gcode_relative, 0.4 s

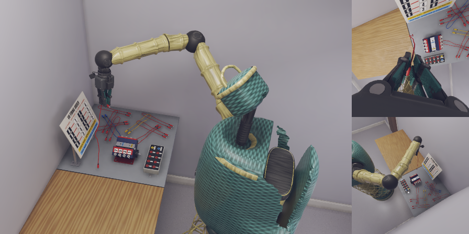R 756 -147 543, -1 13 -99, -37 -92 -12, 10. Base. Camera 56 934 1534, 21 -73 -65, -94 -34 8

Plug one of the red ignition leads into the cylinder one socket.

G91 G1 X-49.1 Y38.7 Z-3.7 A1.4 B-5.5 C32.6 S0.0
